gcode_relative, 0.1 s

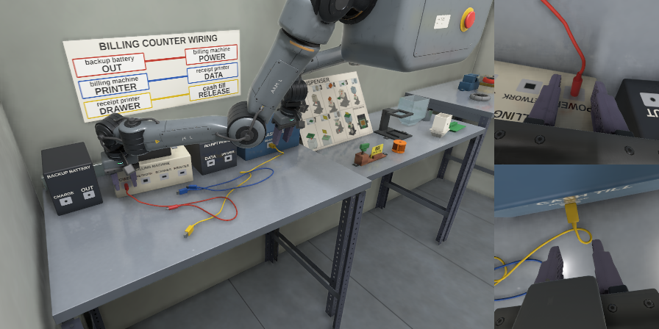R 399 49 91, 30 1 -95, 0 -100 -1, 40. L 445 619 63, 28 -4 -96, 13 99 0, 40. Base. Camera -463 738 560, 75 -47 -46, -53 -85 -1

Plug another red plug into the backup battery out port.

T2 G91 G1 X-8.9 Y0.9 Z10.0
